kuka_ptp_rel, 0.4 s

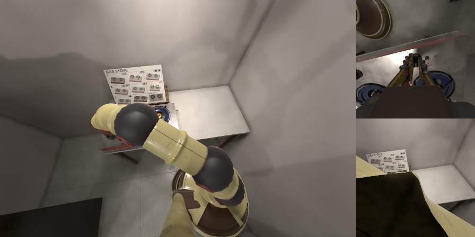R joints -65 30 29 75 -1 46 -113, 307 598 145, 1 -1 -100, 2 100 -1, 12. Torso joints 243. Base. Camera 40 202 955, 48 1 -88, 3 -100 1

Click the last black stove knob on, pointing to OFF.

PTP_REL {A1 -1.75, A2 4.32, A3 -2.08, A4 -5.01, A5 -0.01, A6 2.96, A7 -7.03}
GRIP(0.3)
